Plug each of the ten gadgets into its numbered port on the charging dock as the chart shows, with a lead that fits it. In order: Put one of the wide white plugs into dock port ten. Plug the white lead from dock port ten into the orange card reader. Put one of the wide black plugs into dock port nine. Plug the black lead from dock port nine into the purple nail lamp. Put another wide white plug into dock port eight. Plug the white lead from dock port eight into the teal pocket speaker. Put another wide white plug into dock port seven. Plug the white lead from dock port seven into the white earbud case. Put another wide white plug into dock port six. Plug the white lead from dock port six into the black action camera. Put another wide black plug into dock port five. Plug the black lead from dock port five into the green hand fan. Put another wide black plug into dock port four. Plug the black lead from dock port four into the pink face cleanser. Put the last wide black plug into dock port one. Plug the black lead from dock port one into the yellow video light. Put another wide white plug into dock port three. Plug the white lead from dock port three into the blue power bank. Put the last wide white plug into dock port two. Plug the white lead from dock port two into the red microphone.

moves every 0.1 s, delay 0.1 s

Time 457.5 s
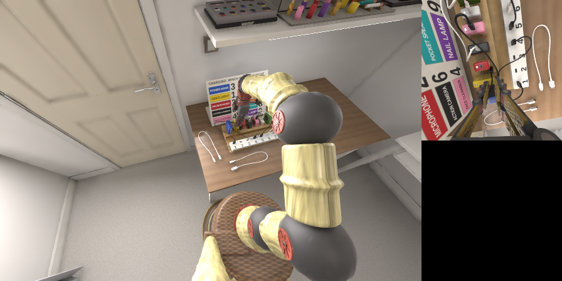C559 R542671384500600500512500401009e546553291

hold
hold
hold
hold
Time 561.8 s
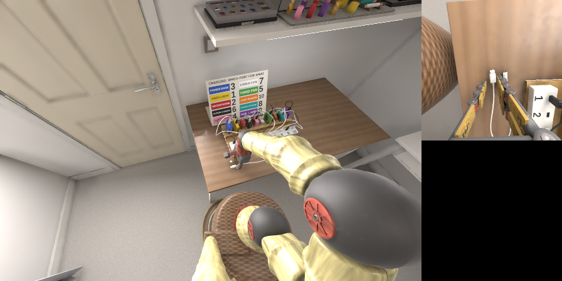C559 R539694325500600499473501596027e548550252

R501506499
R501503499
hold
hold
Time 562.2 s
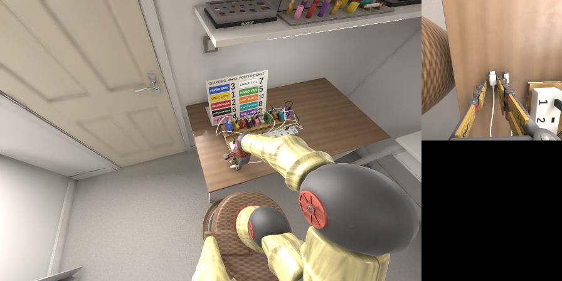C559 R539697325500600500472500596027e547551255

R501498500494500498500e498504513
R500497501488500497473
R500498501490500497500
hold
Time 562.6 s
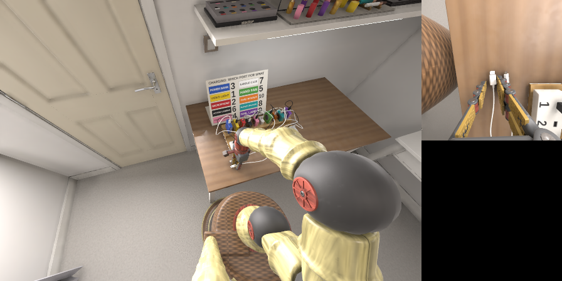C559 R539696326503599490472511596027e547552260

hold
hold
R501500499
hold
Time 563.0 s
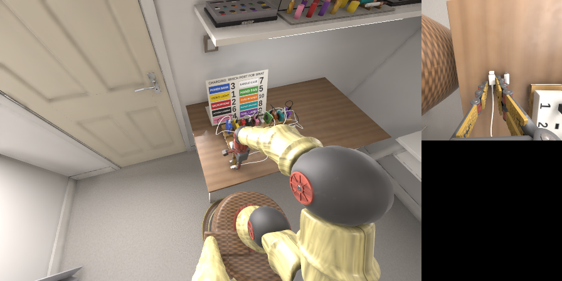C559 R539696325504599488473512595016e546552262

hold
hold
R501499499
hold
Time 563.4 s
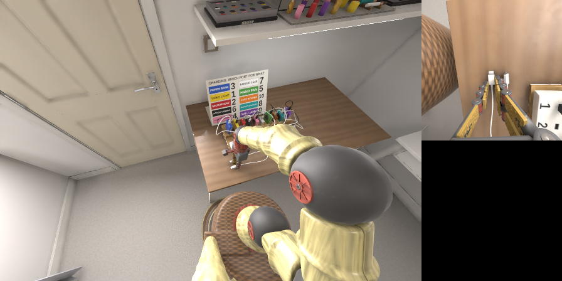C559 R539696326504599488473512595015e546552262

R501500499
R501499499
R501496499
R501492499
